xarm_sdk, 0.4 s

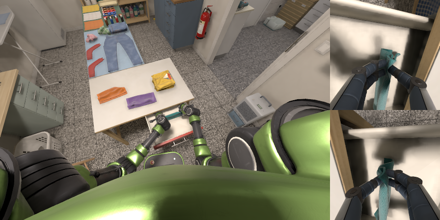R 502 -216 788, 20 7 -98, -93 -31 -21, 2, tips 0 -10 144, 12 9 146, -12 10 147. L 457 -17 787, 21 3 -98, 95 23 21, 0, tips 0 13 145, 12 -4 147, -12 -4 147. Base. Head -9 63. Camera 95 -10 1683, 45 -7 -89, -15 -99 0
right.set_servo_cartesian([501.9, -216.2, 788.4, -167.9, 0.0, -71.3])
right.set_gripper_position(16)
right.move_thumb(0.0, -9.6, 144.3)
right.move_index(11.5, 9.3, 146.1)
right.move_middle(-11.5, 10.4, 146.6)
left.set_servo_cartesian([456.7, -17.2, 787.5, 167.9, 1.3, 103.6])
left.set_gripper_position(0)
left.move_thumb(0.0, 13.1, 144.7)
left.move_index(11.5, -4.5, 146.8)
left.move_middle(-11.5, -3.6, 146.9)
base.move(0.0, 0.0, 0.0)
head.move(-8.7, 63.0)

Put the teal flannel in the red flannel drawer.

right.set_servo_cartesian([496.2, -217.5, 766.3, -166.1, -0.3, -71.7])
right.set_gripper_position(0)
right.move_thumb(0.0, 15.9, 129.5)
right.move_index(11.5, -10.0, 135.9)
right.move_middle(-11.5, -10.2, 136.3)
left.set_servo_cartesian([451.1, -18.6, 765.2, 166.5, 1.0, 103.6])
left.move_thumb(0.0, -13.6, 130.7)
left.move_index(11.5, 16.7, 135.2)
left.move_middle(-11.5, 18.2, 134.5)
